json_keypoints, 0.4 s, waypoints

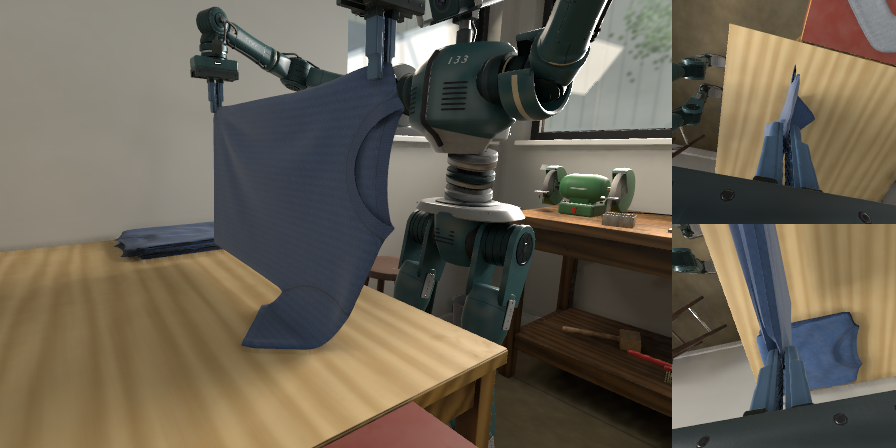R 543 -370 1207, -1 0 -100, 100 2 -1, 4. L 534 268 1205, 0 0 -100, 100 2 0, 5. Base. Camera 886 676 1101, -56 -81 -19, -82 57 1
{"right": {"points": [543.5, -369.7, 1326.7, 530.5, -370.0, 1206.8, 555.0, -369.5, 1206.6]}, "left": {"points": [534.2, 267.7, 1324.9, 546.6, 267.9, 1204.9, 522.0, 267.3, 1204.9]}, "base": [0.0, 0.0, 0.000]}

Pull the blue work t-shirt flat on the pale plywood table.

{"right": {"points": [543.4, -369.5, 1327.8, 529.5, -370.0, 1207.9, 555.9, -369.5, 1207.7]}, "left": {"points": [534.0, 267.8, 1326.1, 547.2, 268.0, 1206.1, 521.0, 267.4, 1206.1]}}
